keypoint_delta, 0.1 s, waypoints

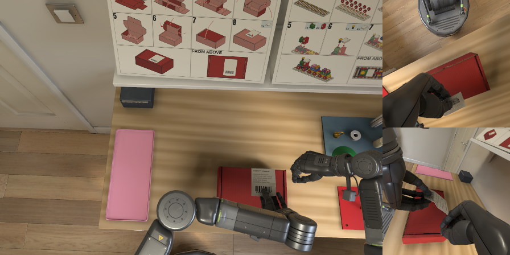R 332 990 175, -15 96 -24, -88 -2 48, 0, tips 15 44 124, 21 54 126, 4 50 125, -13 51 122, -28 53 109. L 220 992 132, -17 47 87, -9 -88 46, 0, tips 15 -42 124, 20 -53 126, 4 -53 125, -12 -48 121, -27 -50 109. Base. Camera 1163, -1 94 33, 100 1 0

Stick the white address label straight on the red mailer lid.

R500500500504500498496500503t500504499i499497499m500499499r500500500l500500500 L499538499502515493502513491t502487495i500509496m500505497r500500500l499499500 B500499500
